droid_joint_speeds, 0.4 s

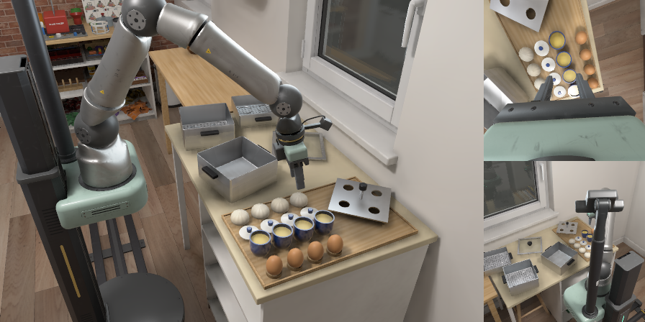R joints 46 28 12 100 -3 43 -22, 495 -322 220, 18 -5 -98, -22 -98 1, 46. Torso joints 493. Base. Camera 52 -1066 837, 30 78 -55, 93 -37 -1

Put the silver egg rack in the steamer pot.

[-0.40, 0.40, -0.09, -0.52, -0.07, -0.01, 0.44, 0.58, 0.000, 0.000, 0.000, 0.000]
